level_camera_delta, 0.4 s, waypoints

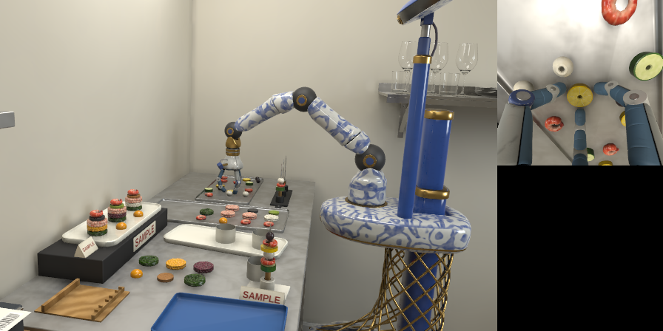R -53 478 1858, 0 100 0, -47 0 88, 48, tips 0 -32 146, 27 16 146, -28 16 146. Base. Camera 498, 1 20 98, 100 -4 0

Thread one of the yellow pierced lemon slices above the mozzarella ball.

R500501500500500500491t500504500i496498500m504498500 B500500500
